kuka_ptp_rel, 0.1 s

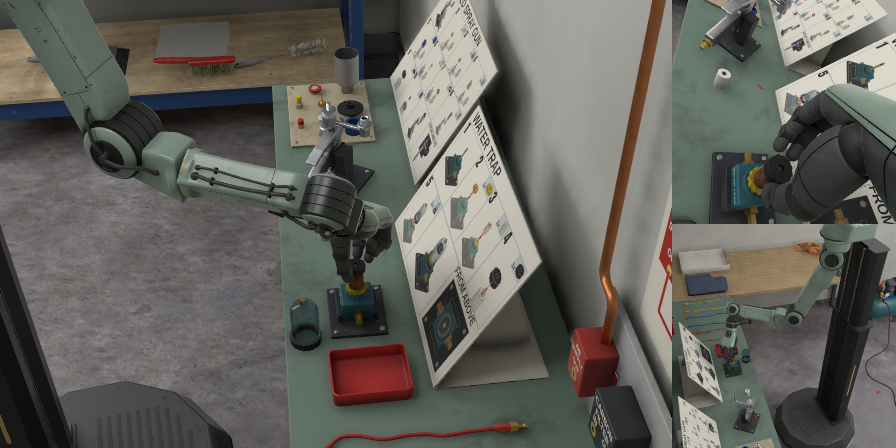R joints 36 16 76 37 -89 -85, 537 -182 121, -1 0 -100, 65 76 0, 39, tips 20 27 148, 30 85 150, 8 85 149, -13 49 79. Torso joints 825. Camera 261 -1350 1226, 16 75 -65, 97 -23 -3

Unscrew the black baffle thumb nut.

PTP_REL {A1 -0.51, A2 -2.73, A3 3.60, A4 -2.01, A5 4.52, A6 8.16}
GRIP(38.9)
